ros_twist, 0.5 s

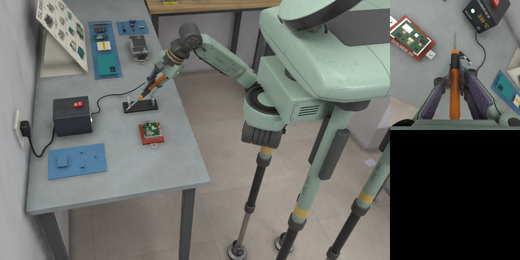R 493 -362 122, 53 -11 -84, 56 -70 44, 15. Base. Camera 661 719 921, -23 -70 -67, -97 25 6

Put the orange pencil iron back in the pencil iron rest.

twist: {linear: {x: 0.053, y: -0.068, z: -0.070}, angular: {x: 0.83, y: -0.46, z: -0.78}}
gripper: {position: 0.000}
cmd_vel: {linear: {x: 0.000, y: 0.000}, angular: {z: 0.000}}
